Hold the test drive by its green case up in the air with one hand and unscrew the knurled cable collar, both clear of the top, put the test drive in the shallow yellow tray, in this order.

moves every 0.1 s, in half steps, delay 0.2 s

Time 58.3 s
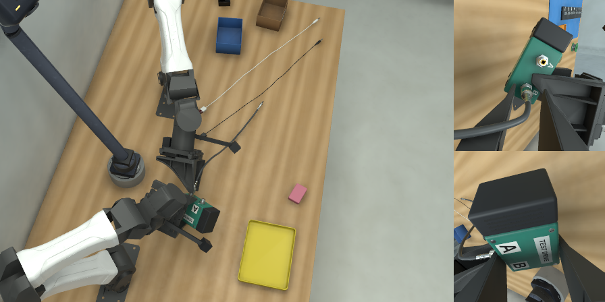C560 R494800381530576558467565432060 L494794388491554417469419450032

L501490503494502499500
hold
hold
hold
L497482498492504498490
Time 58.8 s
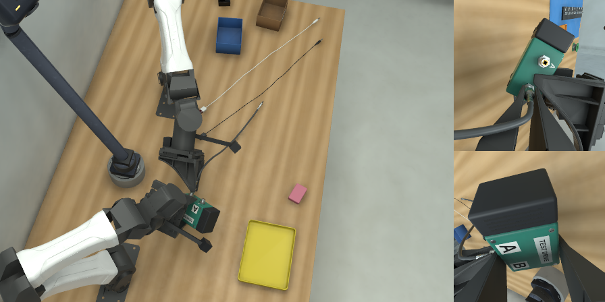C560 R494800381530576558467565432060 L494795389491555417469419450012

hold
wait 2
L497486501495500501500
L503498507506484517500
L507512516519462539500
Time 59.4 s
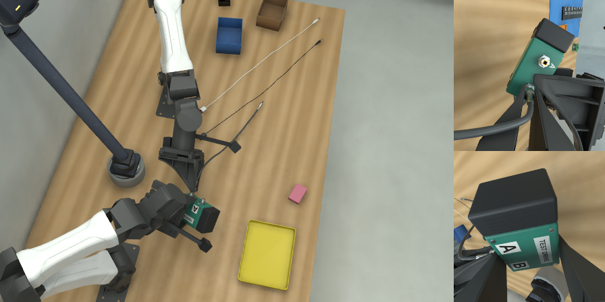C560 R494800381530576558467565432060 L494795389491555417469419450012

L507520523532440563500
L504524528544424587500
L494524529553412611500
L485522533557402630500
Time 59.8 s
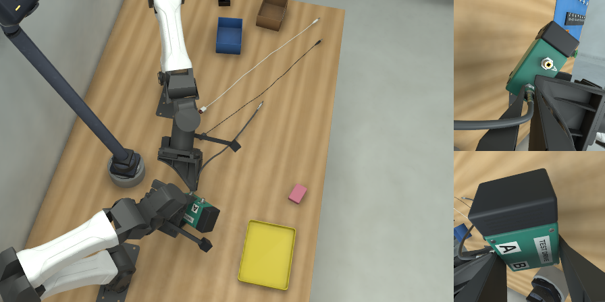C560 R494800381530575559468566432060 L494795389492558419486419443012

L478516536561396639500
L474510536563394645500
L471500536563392647500
L471492534563392647500
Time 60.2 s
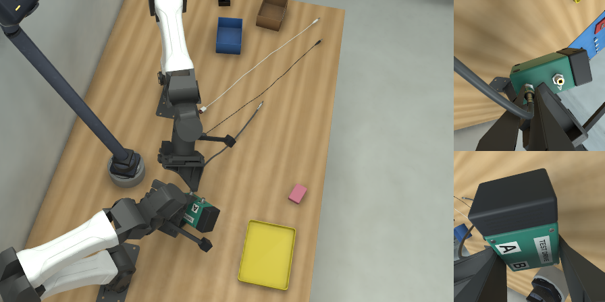C560 R494800381530575559468566432060 L494795389489569429549441435012

L472486532563394647500
L471480529563394647500
L474476524561396646500
L477472519561398646500
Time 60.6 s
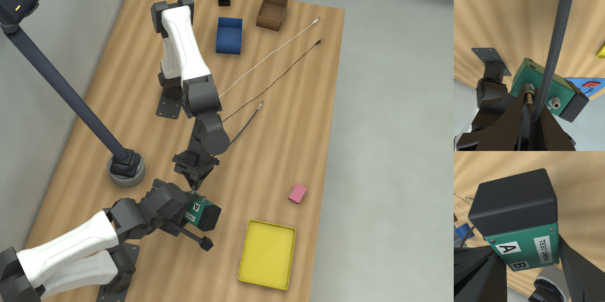C560 R495799382531574560469567433060 L495795390475574437593501464012

L485476514559398647500
L491476511554400647500
L497462510548402645500
L495456509544406641500
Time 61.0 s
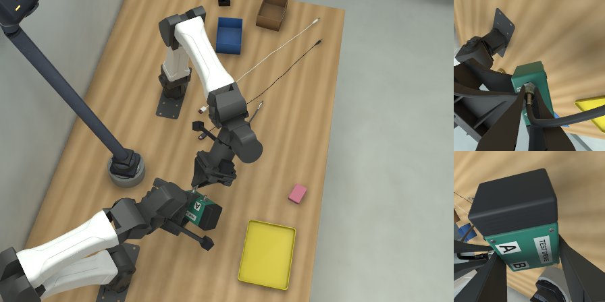C560 R495798382532573560469568434060 L495794391460568438579559514012

L494460506541412634500
L496456502536418622500
L498450503528430601500
L501452503519444581500
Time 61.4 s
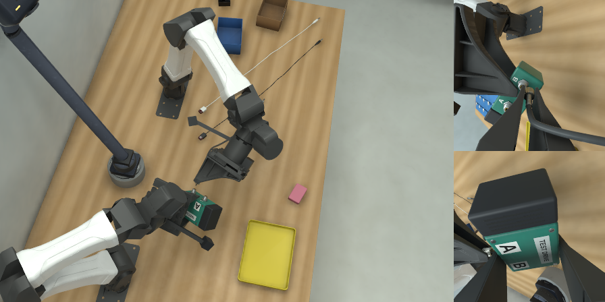C560 R495798382532573560469568433060 L495794394451556433516581556012

L502460501510460557500
L501470503505474538500
L502476501
hold
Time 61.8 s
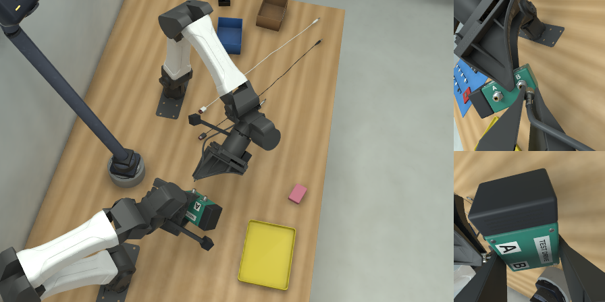C560 R495798382532573560469568433060 L495792396451547427470570565012

hold
hold
hold
hold
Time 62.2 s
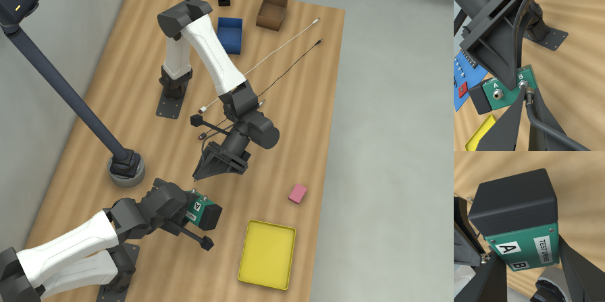C560 R495798382532573560469568433060 L495791395451545426463567565012

R513476494507500500500 L499522502484516469500
R515482479510508515500 L499562497470534438500
R543490460511536537500 L500594493454554405500
R572488450514564555500 L507622485442568383500
R601482448515582560500 L511634478438578374500
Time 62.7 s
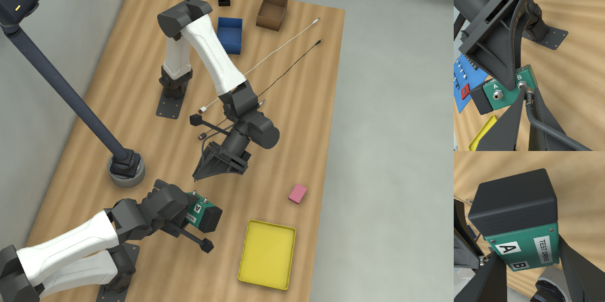C560 R496800380531575559465567434060 L494792396451546426470571564012

R622484445515594560500 L515634474433584374500
R634494440511598560500 L519636476435582382500
R638504441504600559500 L520636479443576396500
R646516455502598559500 L516626484457558423500
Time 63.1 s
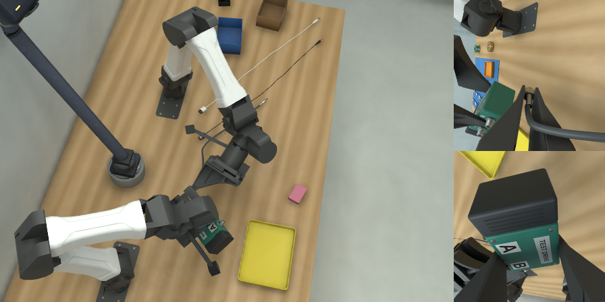C560 R506804370524584550426549453060 L493808395451552430525585546012

R647528472498594557500 L508614491474538450500
R637540486498584550500 L503596499487520471500
R613546495498570543500 L497578505497510486500
R579540496498554534500 L497554505
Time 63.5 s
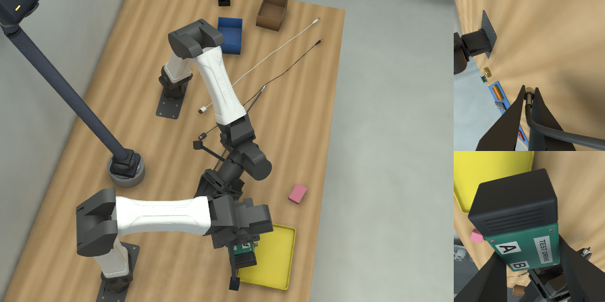C560 R528808364516590541403522492060 L494824393451556433565575514012

R550526495497538524500 L499530502499504495518
R527508493 L503500502
L516480505500502493500
R508486491498512503500 L520462510501502494500
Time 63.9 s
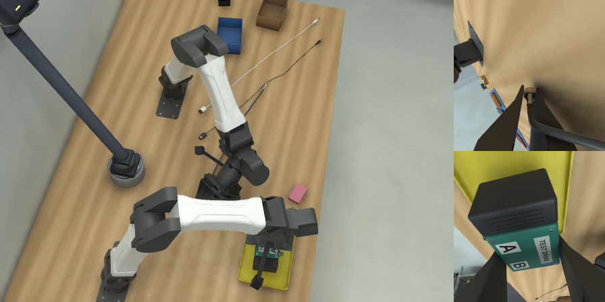C560 R544817364510592537402504517060 L493830393449554433566574509025

L524442514500502496500
L526422523499502497500
L530406532
L526402539495502497500
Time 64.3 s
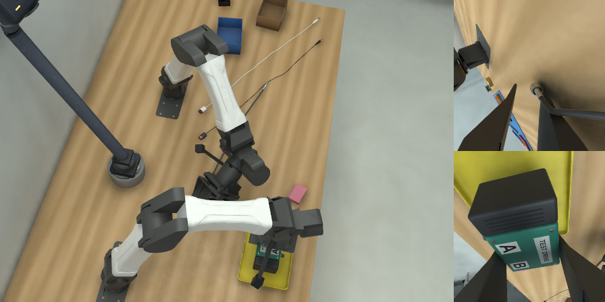C560 R544817364509593537402501522060 L494828394447554435566575509030

L519408542492502498540
L511424537494502499500
L505442526494502499500
L502456515
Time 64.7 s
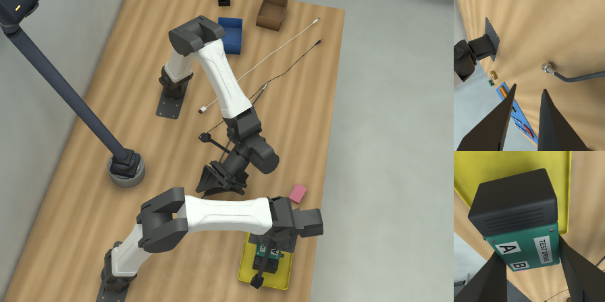C560 R544817364508593537402500522060 L499818398449555434568573509041

hold
L503468502
hold
hold
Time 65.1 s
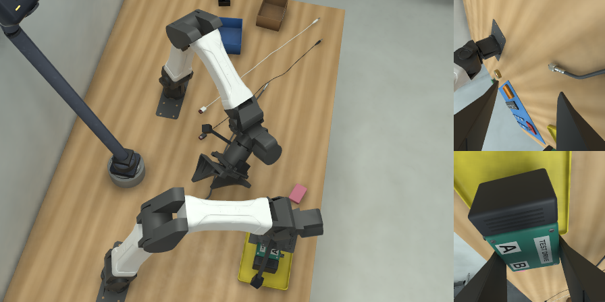C560 R544817364508593537402500522060 L499814401449555434567573509070

hold
hold
hold
hold
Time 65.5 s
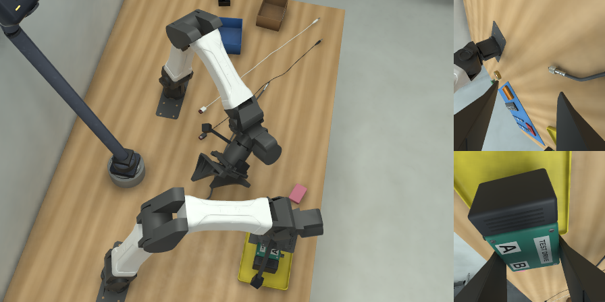C560 R544817364508593537402500522060 L498814402449555435567573510070

hold
hold
hold
hold
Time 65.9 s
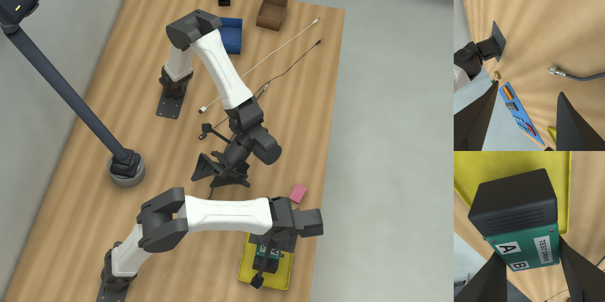C560 R544817364508593537402500522060 L498814402449555435567573510070

hold
hold
hold
hold
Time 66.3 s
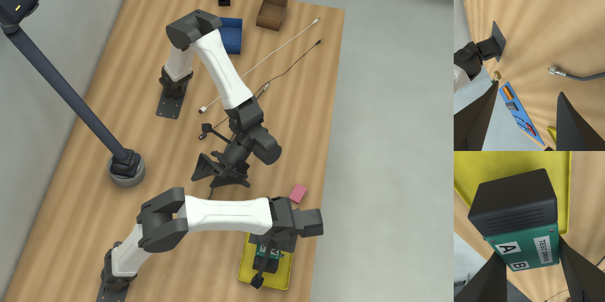C560 R544817364508593537402500522060 L499814402449555435567573509070

hold
R516504493499504495500
R522518494500504493500
R523530497
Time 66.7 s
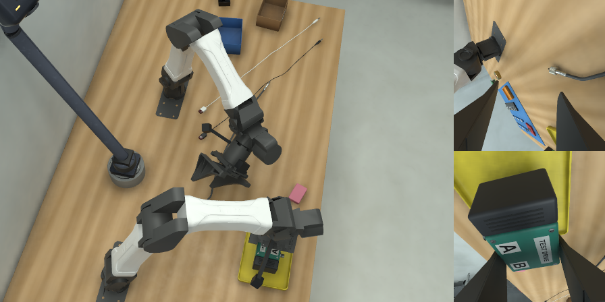C560 R544817364509593537402500522060 L499814402449555435567573509070

R522540499500504493500
R517546499
R513546501
R513538501
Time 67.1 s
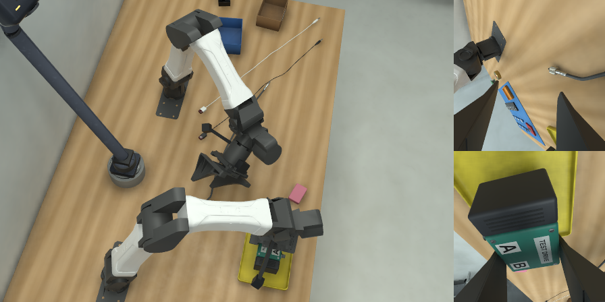C560 R545819365510592537402502522060 L499814402449555435567573509070

R512532500498502496500
R505532499498502499500
R500534496496502502500
R499532495
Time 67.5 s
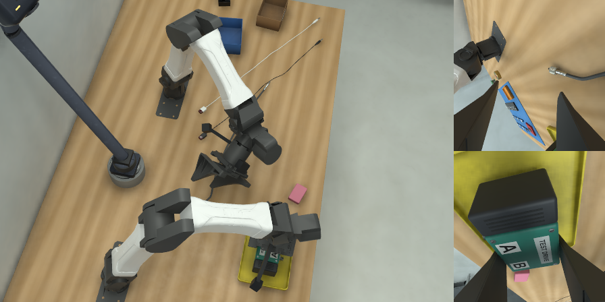C560 R544825365509592537402501522060 L499814402449555434567573509070

R499528495
hold
hold
R492516493496502507515
R488502493
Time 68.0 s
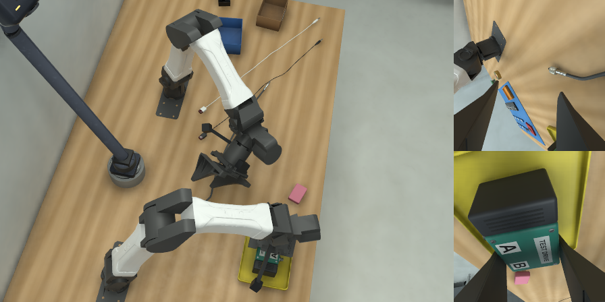C560 R545826365509593537402501522060 L499814402449555434567573509070

R488482493
R489462491496502502500
R487442490
R488424488497500498500
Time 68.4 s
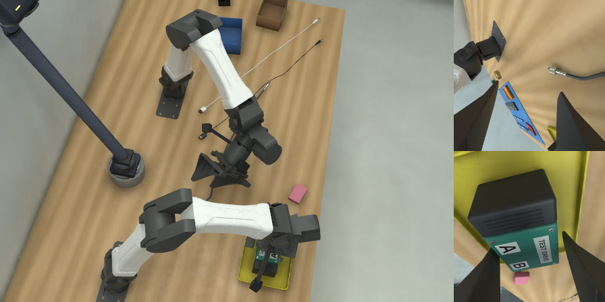C560 R544826365508593537402500522075 L499814402449555434567573509070

R475412483498496496500
R461404476500494496500
R445406474502494497500
R437414474
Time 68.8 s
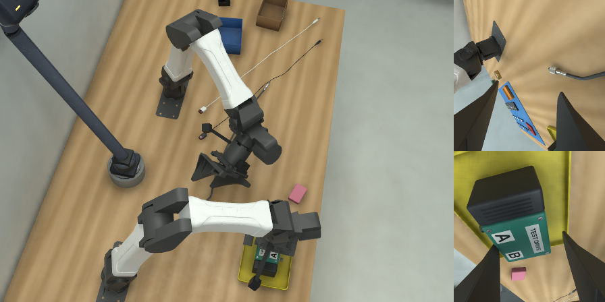C560 R542820364507593536402499522075 L499814402449555434567573509070

R442434479503496502500
R452456487503496502500
R460478492
hold
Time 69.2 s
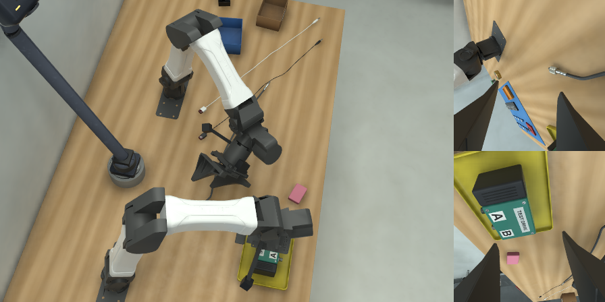C560 R537809361510593537402502521075 L499814402449555434567573509070

hold
hold
R483490497
hold
